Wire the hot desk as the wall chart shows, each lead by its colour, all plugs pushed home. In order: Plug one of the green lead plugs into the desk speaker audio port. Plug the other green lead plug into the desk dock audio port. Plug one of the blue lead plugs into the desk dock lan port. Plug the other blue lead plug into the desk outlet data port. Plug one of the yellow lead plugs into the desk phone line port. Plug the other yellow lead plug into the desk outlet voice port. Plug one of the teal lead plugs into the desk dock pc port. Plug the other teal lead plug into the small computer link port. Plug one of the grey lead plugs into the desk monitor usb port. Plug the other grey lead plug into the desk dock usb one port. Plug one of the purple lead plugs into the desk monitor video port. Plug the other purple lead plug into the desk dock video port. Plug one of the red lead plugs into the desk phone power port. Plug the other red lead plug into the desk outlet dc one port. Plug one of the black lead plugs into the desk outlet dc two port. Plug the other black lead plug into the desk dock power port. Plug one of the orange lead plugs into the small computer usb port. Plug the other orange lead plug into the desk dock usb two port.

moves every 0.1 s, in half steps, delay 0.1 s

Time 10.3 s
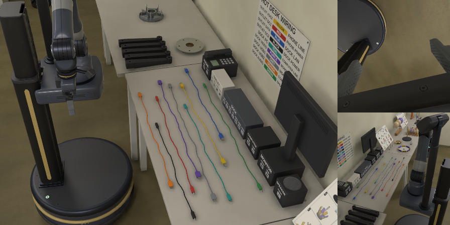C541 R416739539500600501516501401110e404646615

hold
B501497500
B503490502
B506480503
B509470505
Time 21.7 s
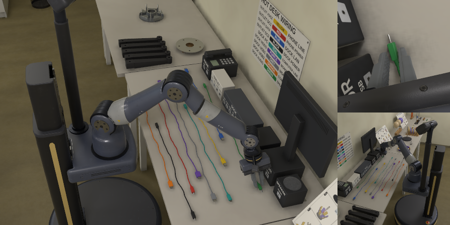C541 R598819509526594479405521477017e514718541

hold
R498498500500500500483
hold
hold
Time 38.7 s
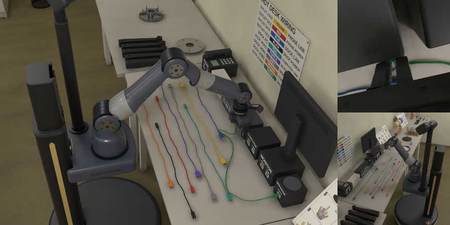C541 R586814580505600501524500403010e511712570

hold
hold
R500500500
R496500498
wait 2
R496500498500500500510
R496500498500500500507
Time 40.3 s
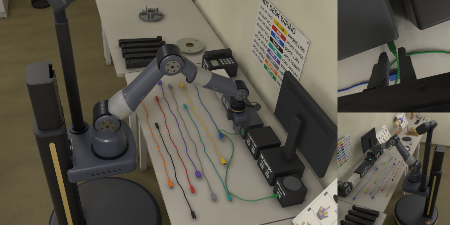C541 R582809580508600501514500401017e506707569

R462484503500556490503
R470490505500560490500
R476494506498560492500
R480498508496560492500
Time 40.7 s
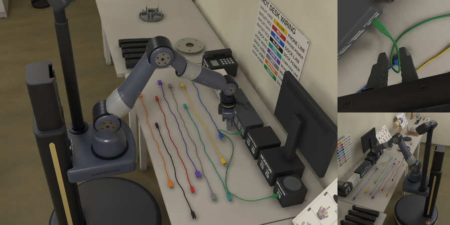C541 R575805580514599497473500404020e497700570

R482500510496560492500
R484500508496560492500
R482502508494560492500
R480504508492560494500
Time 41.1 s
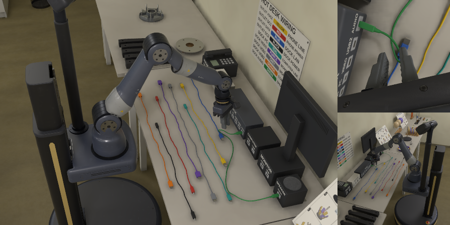C541 R571805582516598486434500425020e494698573

R478510506492560496500
R480518504494554496500
R484522502494544496500
R492520502496528498500
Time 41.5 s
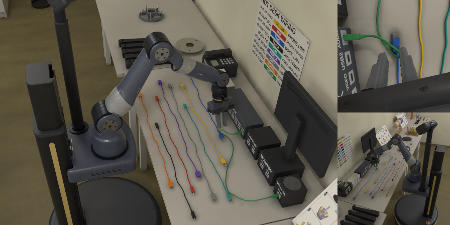C541 R567807584511596474408500460020e496700578

R496516500498516500500
hold
R498500498500502498500
hold
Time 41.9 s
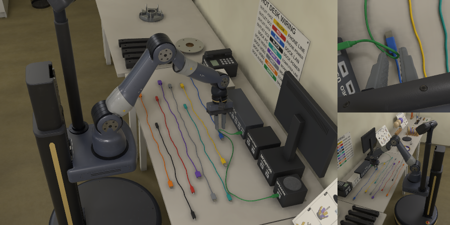C541 R566810584508595470404500473020e498702580

R500498500500500500500
hold
hold
R498500498
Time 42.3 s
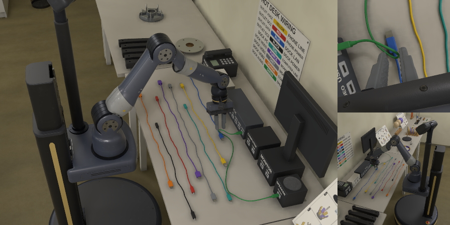C541 R566810584508595470403500474020e498702580

hold
R502508494506500502500
R506518488512500504500
R506526486514500504500
R506530488512500502500
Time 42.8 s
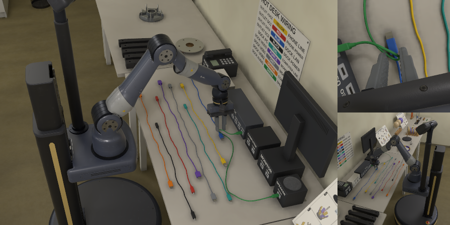C541 R567813583507596474403500474020e499703578

R504526490508500502500
R500520492
R498510496
hold
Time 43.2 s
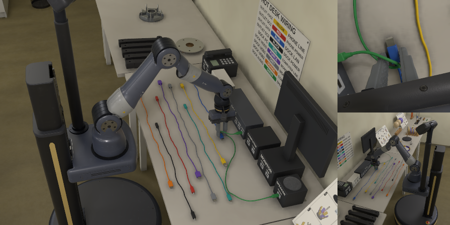C541 R568818581505598480403500474020e503705576

R500498500
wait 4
R498500500
hold
hold
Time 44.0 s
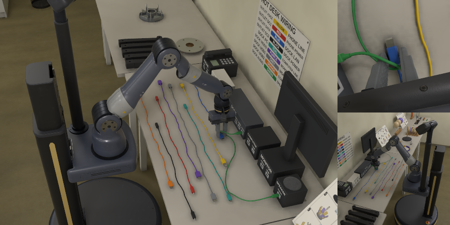C541 R567819581505598480403500474020e503705576

hold
R500498498500500500480
hold
hold
R498498500
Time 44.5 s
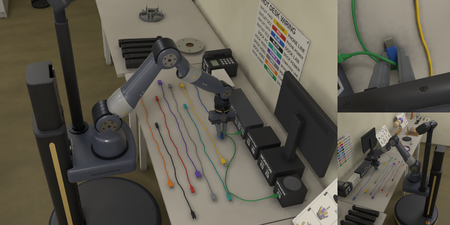C541 R568819581505598480404500474014e503706576

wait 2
R498488498
R498476500500498498500
R498458502500492498500
R498448508500486500500
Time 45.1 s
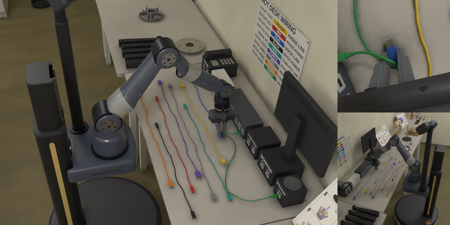C541 R568817581506598480404500473014e501704576

R498448524500474500500
R497460542498464500500
R495472558498454500500
R495484568500446500500
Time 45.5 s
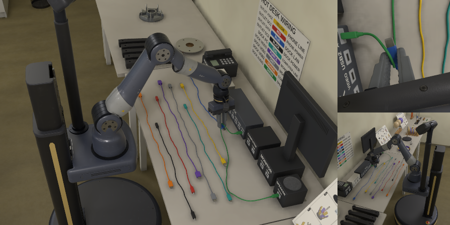C541 R567807586510598481410500456014e496700577

R493490574500442500500
R491492578500442500500
R489492580502440500500
R488492588504440500500
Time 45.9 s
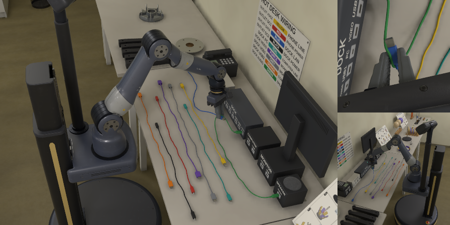C541 R567805600516597484435498424015e493700582

R488492594506438500500
R491498582502438500500
R499502556502454498500
R500502524502480500500
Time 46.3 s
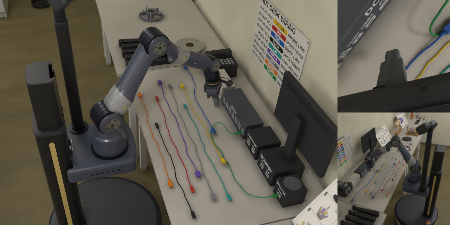C541 R565804619521598494476499403000e491700588

hold
hold
R498498492500508500500
R496498486500518498510
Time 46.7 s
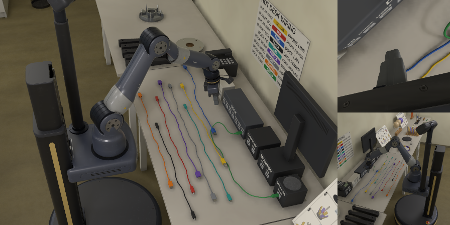C541 R565805622521598496484499401000e492701589

R492496472500534496507
R489496456500548496510
R487496446498554496500
R485498442498558496506
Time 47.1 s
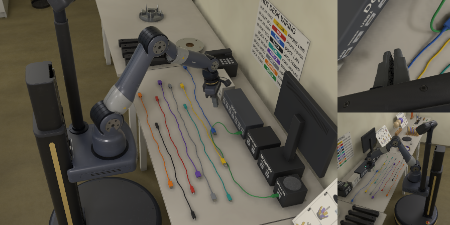C541 R564804616522597491462500408008e490699587

R485498440498558496500
R485500440498558496504
R485502440496558496500
R485508442496558498503
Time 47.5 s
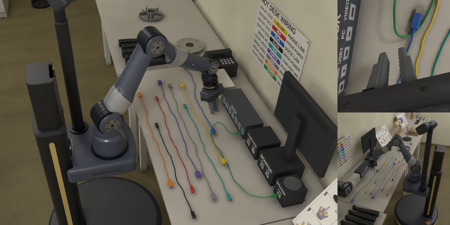C541 R561804604518596480426500433018e489698584

R487516450496552498500
R491522460496544498500
R494522478498530498500
R496518490498516500500
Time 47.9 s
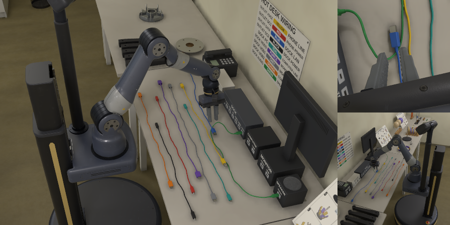C541 R558808593510595472406500466021e492699583

R498510496
R500502498500502500500
hold
hold
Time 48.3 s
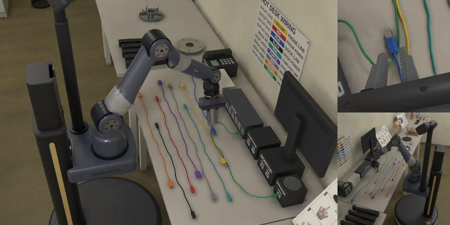C541 R558810592508595470404500473021e494700583

R502508494508500502500
R506518488514500504500
R506524486514500504500
R504526488510500502500
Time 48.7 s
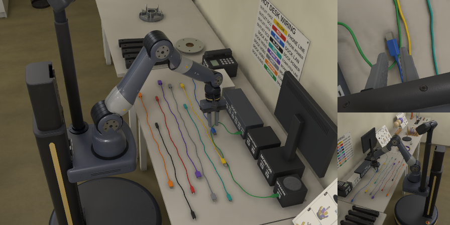C541 R559813591506597476404500473021e495701582

R502522492506500500500
R500516496
R500508498
hold
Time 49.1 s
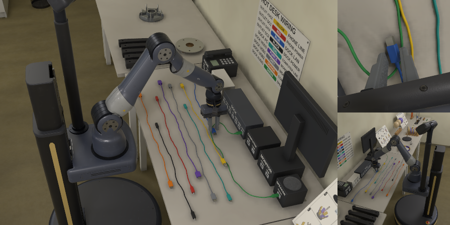C541 R559818589506598480404500473021e497702580

hold
hold
R498498500500500500479
hold
hold
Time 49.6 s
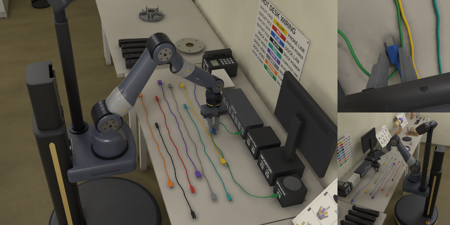C541 R560818590506598480404500473016e498702580

hold
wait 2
R500488498
R500476498500496500500
R498462502500490500500
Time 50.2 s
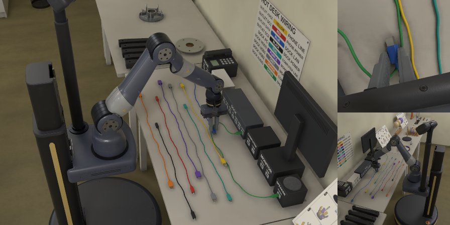C541 R560817589506598480404500473015e497702580

R500452508500484500500
R502454522500474500500
R505464538498462500500
R505476550498452500500
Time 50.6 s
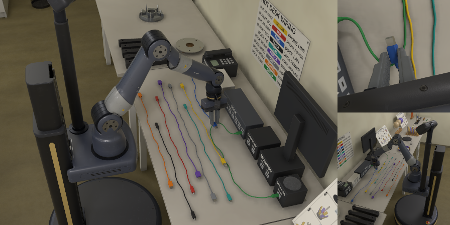C541 R560808592509598481408500461015e493698579

R507484558500446498500
R507492560500444498500
R507496562498444498500
R507498560500446498500
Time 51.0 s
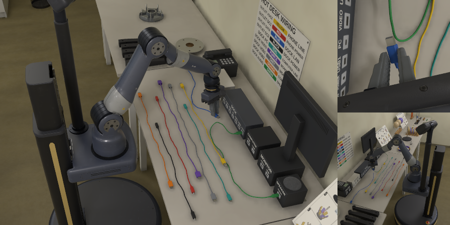C541 R562804604516597484430500429015e490698583

R507498560500444498500
R507498560500444498500
R507500562500444498500
R509502560500444498500
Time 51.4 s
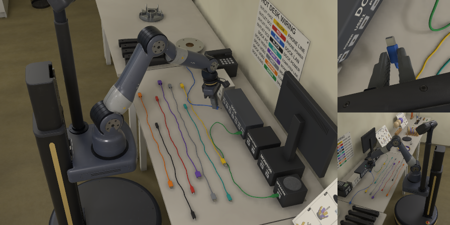C541 R563804618522597492465500406015e490699588

R509506560500444498500
R511512552500450498500
R511518544500456498500
R511524530502466498500
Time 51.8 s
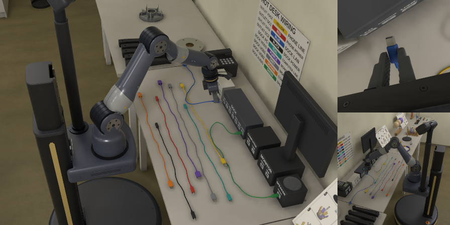C541 R566806630525597501505500400015e492702592

R506528514502478500500
R504524504500488500500
R504516500500494500500
hold
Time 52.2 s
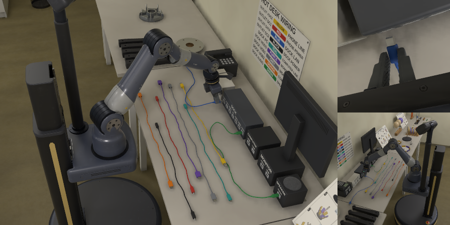C541 R568812635524597506524500403015e495706594

hold
R498498498
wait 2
R500498500
R504498500500498498500
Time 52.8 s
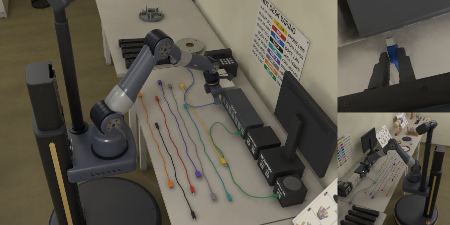C541 R568813635524597506524500403015e496706594

R504500500
R506500500
R508498500
R508496500
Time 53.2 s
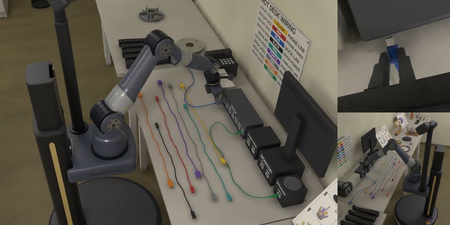C541 R569813635525597506525500403015e496707595

R510496502
R512498504
R516498504
R522498506
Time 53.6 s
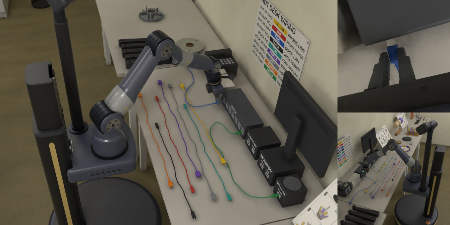C541 R570813635523597506525500403015e497708595

R526498506
R502500500500500500500
hold
hold
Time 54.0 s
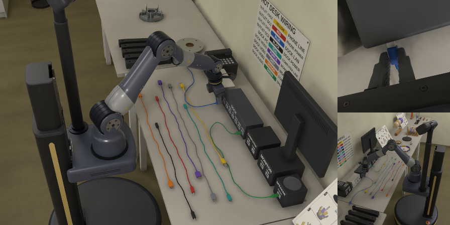C541 R570813636522598505525499403014e498709595

hold
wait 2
R496498498
R494498496
hold
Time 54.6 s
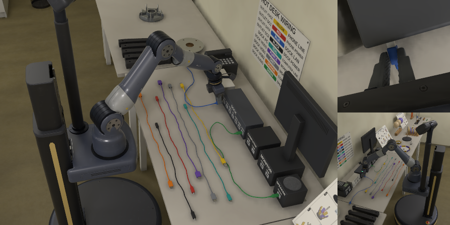C541 R570813636522597505525499403014e498708595

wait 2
R496498498
R494500498
R492498498
R494498496
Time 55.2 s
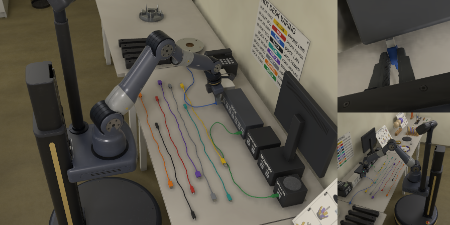C541 R569813635522597505525499403014e497708595

R496498496
hold
hold
R500498500502500500500
R502496500508500502500
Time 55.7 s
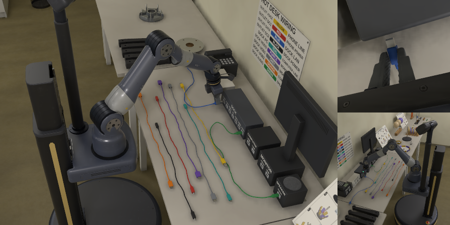C541 R568813635522597505525499403014e497707595

R504494500510500504500
R504494498512500504500
R504496500510500504500
R506498500
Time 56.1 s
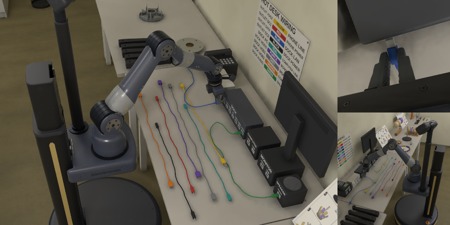C541 R569813635520597512525506403014e498707593

R508498502
R510498502
R512498502
R514498502
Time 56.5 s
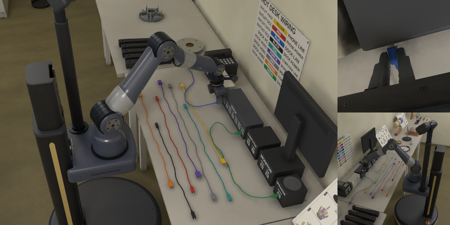C541 R571813636518597513525509404014e499708593

R518498504
R524500504
R528500505
R520500504
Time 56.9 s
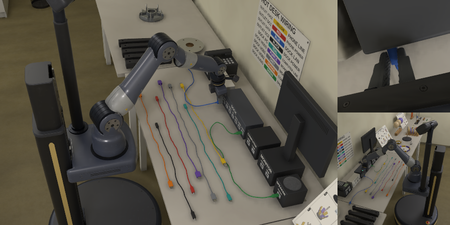C541 R572813636517598513525509404014e500710593

R518500504
R522500504
R526500506
R502500500500500500500
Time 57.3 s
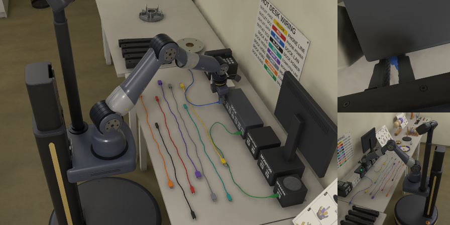C541 R574812636516598513525508404014e501711594

hold
hold
hold
hold
